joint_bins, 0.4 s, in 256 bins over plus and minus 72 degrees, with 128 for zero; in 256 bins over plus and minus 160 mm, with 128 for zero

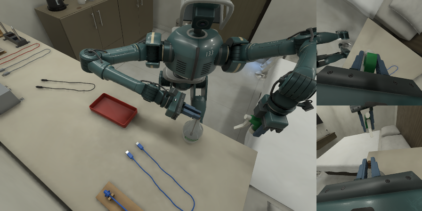R joints 107 54 -108 125 -42 9 138, 421 -8 179, 26 93 -26, 96 -27 -1, 11. L joints 136 28 -126 80 -49 90 118, 496 188 216, -1 1 -100, 98 -18 -1, 33. Torso joints 247. Base. Camera 815 -160 704, -63 -1 -77, -5 100 3

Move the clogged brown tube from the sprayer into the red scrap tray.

135 128 128 127 131 131 132 14 128 128 128 128 128 128 128 1 128 128 128 128
